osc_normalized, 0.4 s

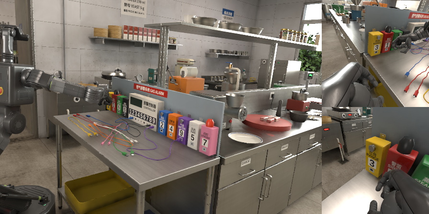R 576 -315 86, 9 50 -86, 98 -19 0, 12, tips 17 28 107, 17 67 108, 6 43 74, -10 40 66, -21 39 60. L 575 -17 134, -47 -47 -74, -71 70 0, 13, tips 15 -27 124, 15 -66 125, 6 -44 74, -10 -41 66, -21 -39 59. Base. Camera -1091 -1431 526, 92 34 -21, 36 -93 6

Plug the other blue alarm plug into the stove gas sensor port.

[0.004, -0.004, -0.002, 0.001, 0.001, 0.000, 0.75, 0.000, 0.000, 0.000, 0.000, 0.000, 0.000, 0.000, 0.000, 0.000, 0.000, 0.000, 0.000, 0.000, 0.000, 0.000, 0.004, -0.002, -0.001, 0.004, 0.005, 0.000, 0.72, 0.000, 0.000, 0.000, 0.000, 0.000, 0.000, 0.000, 0.000, 0.000, 0.000, 0.000, 0.000, 0.000, 0.000, 0.000, -0.197, 0.205, -0.066]
